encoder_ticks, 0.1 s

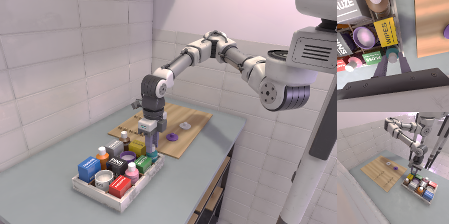R joints 34 102 -100 128 93 -75 84, 572 181 91, 0 0 -100, 16 -99 0, 31. Torso joints 658. Base. Camera 140 711 562, 52 -74 -44, -80 -60 6
2432,3208,909,3505,3110,1195,3001,31,658,0,0,2048

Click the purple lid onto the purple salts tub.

2472,3228,959,3515,3153,1170,2971,31,658,0,0,2048
